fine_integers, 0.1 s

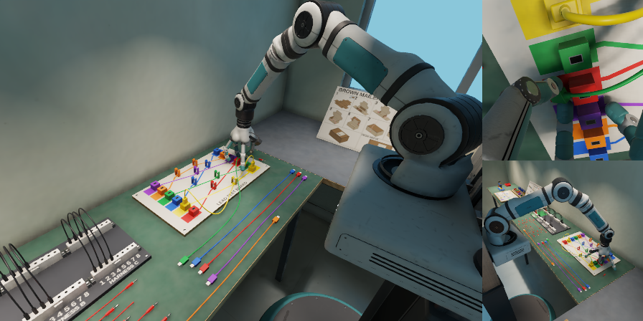R 613 -279 799, 0 0 -100, 96 27 0, 40, tips 0 -14 149, 111 -36 129, 34 46 147, -6 12 147, -112 -37 129. Base. Camera 162 532 1367, 41 -74 -54, -85 -52 7
61271,-27867,79865,-19006,-24996,16,4038,0,-1389,14929,11135,-3647,12933,3372,4618,14654,-562,1228,14702,-11192,-3668,12915,0,0,0

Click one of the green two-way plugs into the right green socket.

61276,-27867,79858,-19003,-24998,14,2550,0,-298,14426,11259,-3696,12806,3336,4619,14622,-294,35,14077,-11213,-3683,12845,2,1,0
